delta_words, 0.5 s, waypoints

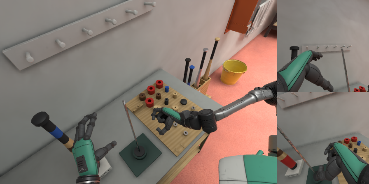R 3 583 316, -74 64 -22, -30 -2 95, 25, tips 16 20 107, 16 75 108, 6 44 71, -10 41 62, -22 40 56. L -163 427 223, 21 44 87, 45 75 -48, 96, tips 15 12 123, 21 -106 124, 4 -106 125, -13 -107 122, -28 -104 102. Base. Camera 839, -9 75 66, 99 11 0

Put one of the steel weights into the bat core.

R right 96 down 147 away 82 tipaway 7 ccw 26 tipright 13 open 1t500499500i500500500m500500503r500499504l501499504 L left 1i500500500m500500500 B500500500
